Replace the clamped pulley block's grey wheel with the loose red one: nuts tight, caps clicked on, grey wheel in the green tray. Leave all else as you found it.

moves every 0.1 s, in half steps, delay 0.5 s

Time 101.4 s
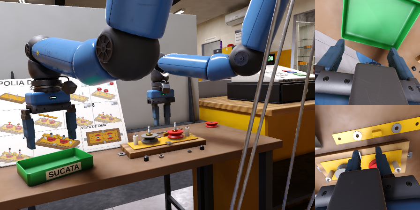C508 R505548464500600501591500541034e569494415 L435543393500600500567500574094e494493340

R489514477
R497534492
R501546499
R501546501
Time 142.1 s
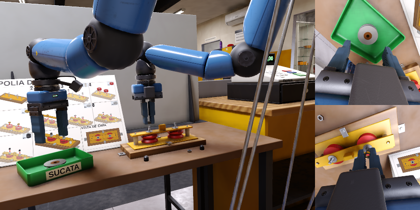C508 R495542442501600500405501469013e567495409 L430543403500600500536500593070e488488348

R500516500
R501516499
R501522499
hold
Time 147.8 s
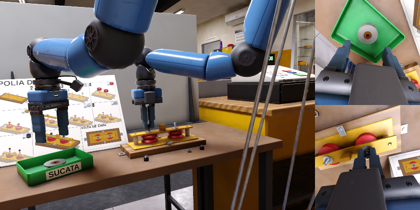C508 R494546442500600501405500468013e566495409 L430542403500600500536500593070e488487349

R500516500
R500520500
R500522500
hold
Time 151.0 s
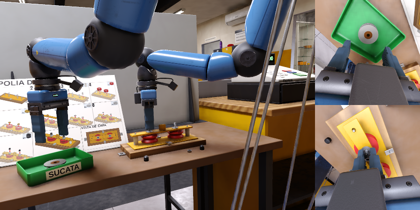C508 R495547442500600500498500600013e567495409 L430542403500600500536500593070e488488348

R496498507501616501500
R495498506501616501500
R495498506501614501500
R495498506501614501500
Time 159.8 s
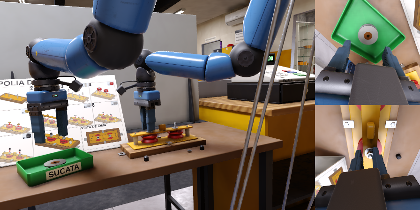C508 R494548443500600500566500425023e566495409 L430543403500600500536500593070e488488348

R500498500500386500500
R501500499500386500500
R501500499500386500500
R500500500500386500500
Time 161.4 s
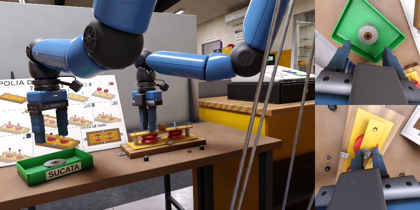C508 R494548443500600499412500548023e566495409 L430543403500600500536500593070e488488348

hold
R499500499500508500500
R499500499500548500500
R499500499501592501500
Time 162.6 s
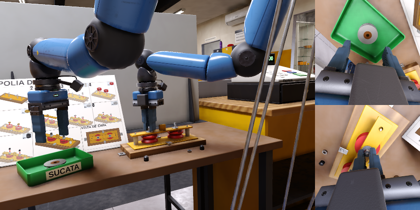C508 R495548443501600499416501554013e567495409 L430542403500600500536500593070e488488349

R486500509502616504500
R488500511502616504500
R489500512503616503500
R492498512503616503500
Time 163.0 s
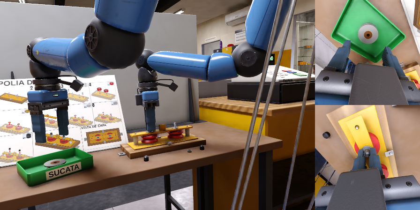C508 R496548442501600499487501599013e567495409 L430542403500600500536500593070e488488348

R493498510503614503500
R495498509504614501500
R495498509503616500500
R495498509501616501500
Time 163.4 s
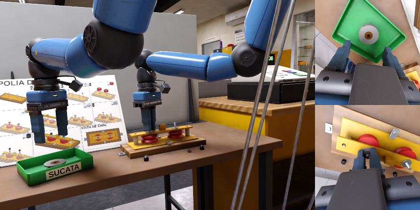C508 R495548442501600499568500574013e567495409 L430542403500600500536500593070e488488348

R495498509504616501500
R495498509504616501500
R495498509503616503500
R495498509501616501500
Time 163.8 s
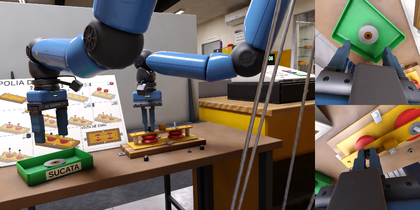C508 R495548442501600500600499496013e567495409 L430542403500600500536500593070e488488348

R495498509503616500500
R495498509503608500510
R495498509504566501500
R495498509503524503500
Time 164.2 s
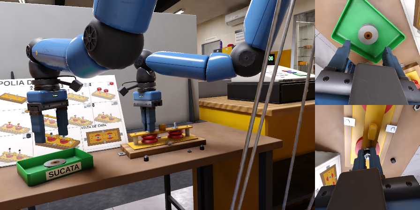C508 R495549442501600499561499421013e567495409 L430542403500600500536500593070e488488348

hold
R497500506
hold
R501500499501492499500
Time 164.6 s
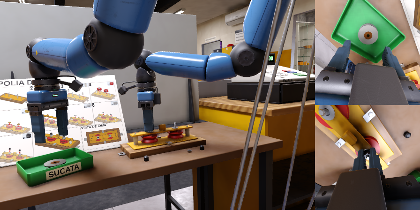C508 R495549442501600499486499401013e566495409 L430542403500600500536500593070e488488348

R501500499501452499500
R500498500500408500500
R501498501499390501500
R501500501500388500500
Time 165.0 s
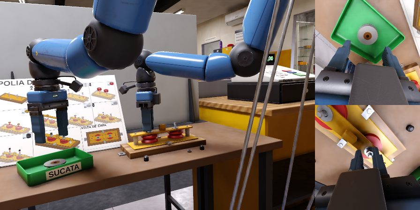C508 R494548443500600499481499402023e566495409 L430543404500600500536500593070e488488349

R500500503500388500500
R500500503500386500500
R501500501500386500500
R500500500500386500500
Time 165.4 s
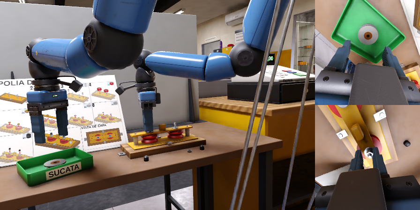C508 R494548443501600500528500404023e566495409 L430543403500600500536500593070e488488348

R500500500500386500500
R501500499500386500500
R501500499500388500500
R500498500500388500500
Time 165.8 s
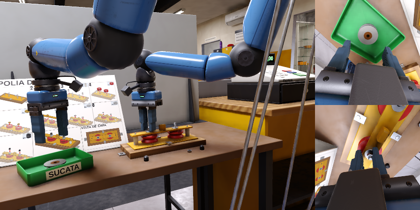C508 R494548443500600500591500460023e566495409 L430543403500600500536500593070e488488348

R500498500500386500500
R500500500499386499500
R500500500499386499500
R501500499500386500500
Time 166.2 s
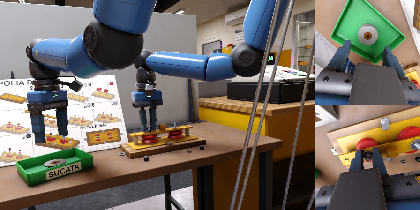C508 R494549443500600501590500544023e567495409 L430543403500600500536500593070e488488348

R503500500500386500500
R501500501500388500500
R501498501500388500500
R501498501500386500500
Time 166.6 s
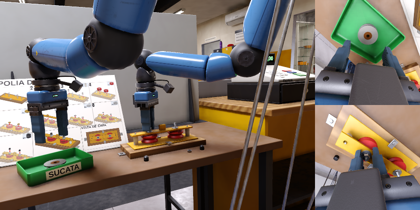C508 R494548443500600500524500597023e567495409 L430543403500600500536500593070e488488348

R499500501500386500500
R499500501500386500500
R500498500500386500500
R501498499499394501478
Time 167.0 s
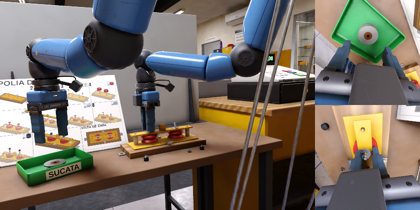C508 R494549443500600499441500581023e566495409 L430543403500600500536500593070e488488348

R501500499499436501500
R500500500501478501500
hold
hold
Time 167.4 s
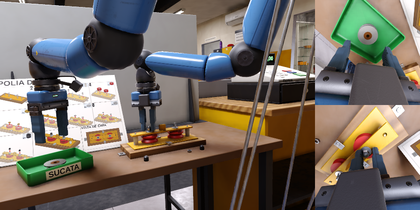C508 R494548443501600499400501506023e566495410 L430543403500600500536500593070e488488348

hold
hold
hold
R500500500500550500500
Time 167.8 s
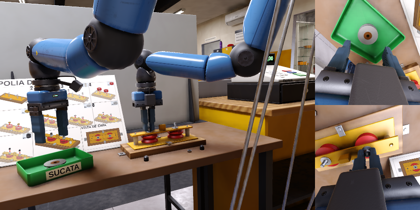C508 R494548443500600500406500467013e566495409 L430543403500600500536500593070e488488348

R500500500500598500500
R499500499500612500500
R496500499500614500500
R493500499500614500500
R492500500501614501500
R490500502501616501500
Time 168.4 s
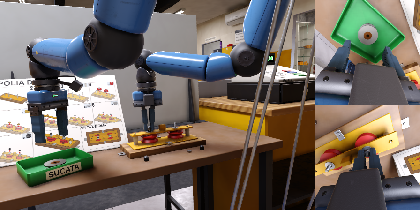C508 R495548443500600500400500492013e567495409 L430542403500600500536500593070e488488348

R489500503502616504500
R488500505502614504500
R486500506503616503500
R486500509503616503500
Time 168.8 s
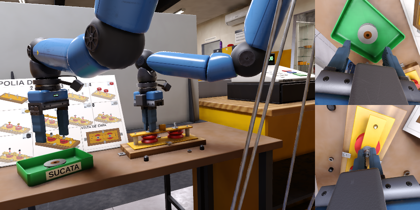C508 R496549443501600499429501571013e567495409 L430542403500600500536500593070e488488349

R488500511503616503500
R489500512503616503500
R492500512503616503500
R493498510503614503500
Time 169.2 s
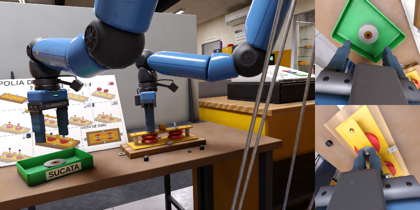C508 R496549442501600499508501600013e567495409 L430542403500600500536500593070e488488348

R495498509504614501500
R495498509503616500500
R495498509503616500500
R495498509504616501500
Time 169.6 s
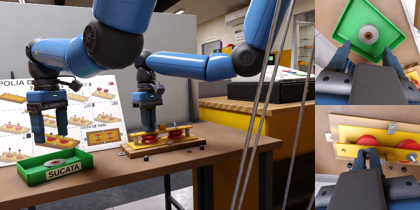C508 R495549442501600499582500557013e567495409 L430542403500600500536500593070e488488348

R495498509504614501500
R495498509503614503500
R495500509503616503500
R495500509503616500500
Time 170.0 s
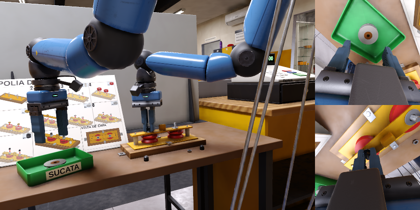C508 R495549442501600499597499474013e567495409 L430542403500600500536500593070e488488348

R496500510503608500510
R496498510504568501500
hold
R495498509501504501500
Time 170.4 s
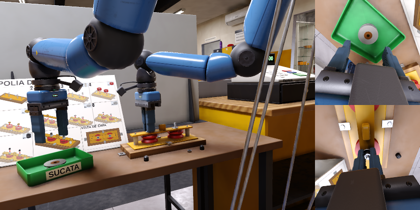C508 R495549442501600499542499409013e567495409 L430542403500600500536500593070e488488348

hold
R500502503
R500500500501492501500
R501498499501452501500
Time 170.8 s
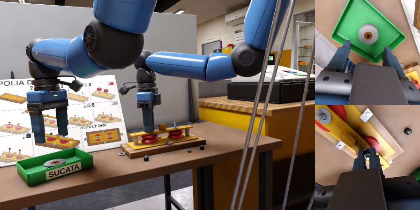C508 R495549442501600499482499402013e567495409 L430542403500600500536500593070e488488348

R503498500500408500500
R501500501500390500500
R500500503500388500500
R500500503500386500500
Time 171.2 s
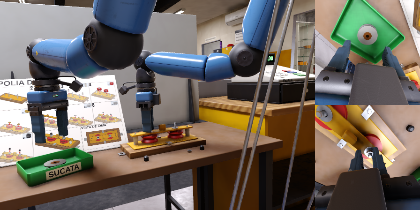C508 R494549443500600499482499402023e566495410 L430543404500600500536500593070e488488349

R501500501500386500500
R500500500500388500500
R500500500500388500500
R500500500500386500500
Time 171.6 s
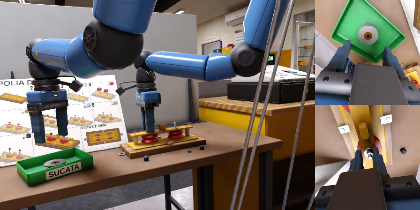C508 R494549443500600500548500412023e566495409 L430542403500600500536500593070e488488348

R500500500500386500500
R501500499500386500500
R501500499500386500500
R500500500500386500500
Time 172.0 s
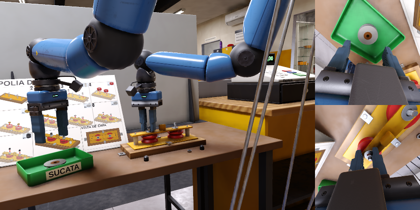C508 R494549443500600500598500480023e566495409 L430543403500600500536500593070e488488348

R500500500500386500500
R500498500500388500500
R500498500500388500500
R500500500500386500500
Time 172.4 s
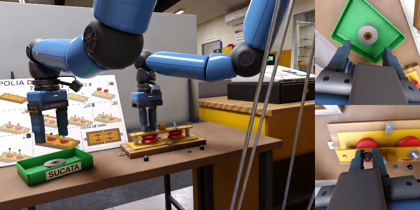C508 R494549443500600500578500563023e567495409 L430543403500600500536500593070e488488348

R501500501500386500500
R501500501500388500500
R501500501500388500500
R501500501500386500500
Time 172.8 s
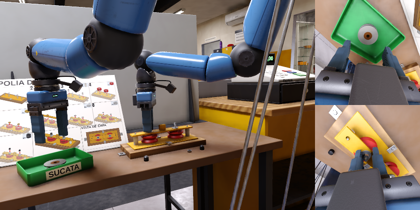C508 R494549443499600500502500600023e567495409 L430543403500600500536500593070e488488348

R500498500501386501500
R500498500501386501500
R500500500500394500478
R500500500500436500500
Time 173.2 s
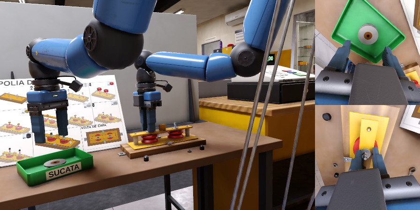C508 R494549443500600499425500566023e567495409 L430543403500600500536500593070e488488348

R500498500500478500500
hold
hold
hold
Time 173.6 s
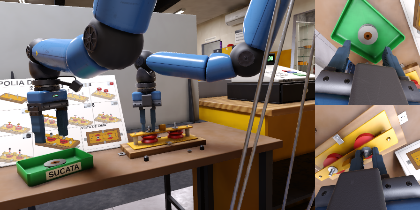C508 R494549443500600500401500485023e567495409 L430543403500600500536500593070e488488348

R500498500500508500500
R499500499500548500500
R499500499500592500500
R499500499500610500500
R496500499501614501500
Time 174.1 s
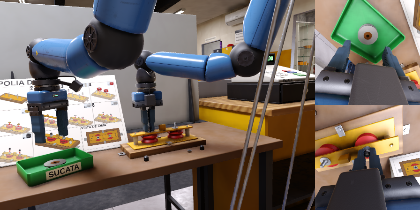C508 R494549443500600499406500467013e566495409 L430543403500600500536500593070e488488348

R493500499501614501500
R492500500501614501500
R489500501500616503500
R487500502500616503500
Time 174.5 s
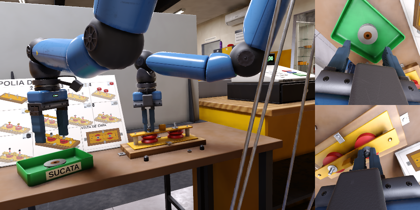C508 R495549443500600499400500502013e567495409 L430542403500600500536500593070e488488349

R486500504500614503500
R485500508503614503500
R486500509503614503500
R488500511503614503500
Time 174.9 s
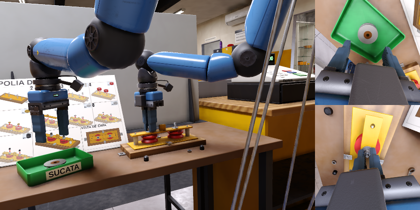C508 R496549443501600500437501578013e567495409 L431542403500600500536500593070e488488348

R489500512503616503500
R489500512503616503500
R492500512504614501500
R492500512504614501500
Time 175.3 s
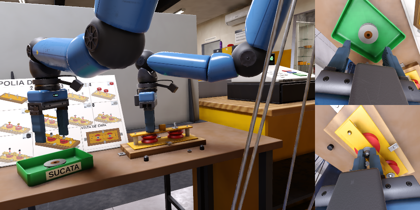C508 R496549442501600499518501598013e567495409 L430542403500600500536500593070e488488348

R495500512504616501500
R495500512504608501510
R495500512504566501500
R495500512503524503500
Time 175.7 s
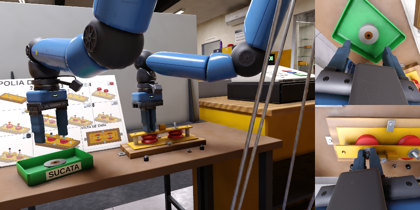C508 R495549441501600499587500549013e567495409 L430542403500600500536500593070e488488348

hold
hold
hold
hold
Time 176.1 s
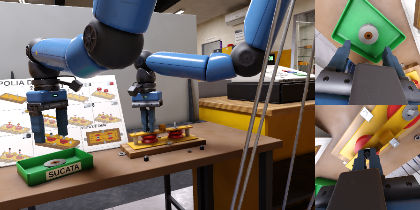C508 R495549442501600499595499467013e567495409 L430542403500600500536500593070e488488348

hold
hold
hold
R503496494
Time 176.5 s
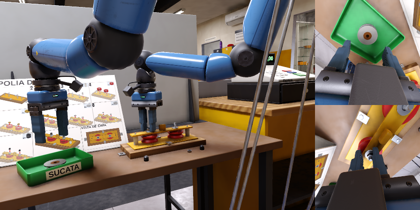C508 R494549443500600500591500458023e566495409 L430543404500600500536500593070e488488349

R504494490500492500500
R504496493500452500500
R503498497500412500500
R500500500500394500500
